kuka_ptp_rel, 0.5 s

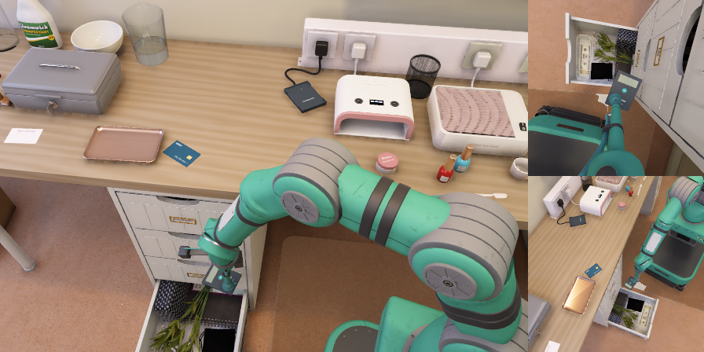R joints 12 30 50 74 -19 24 144, 570 -129 443, 7 -9 -99, 48 -87 11, 0. Torso joints 358. Camera 292 319 1556, 22 -59 -78, -94 -35 -1

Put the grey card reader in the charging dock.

PTP_REL {A1 -0.11, A2 -16.06, A3 -3.44, A4 9.70, A5 -0.81, A6 11.84, A7 1.20}
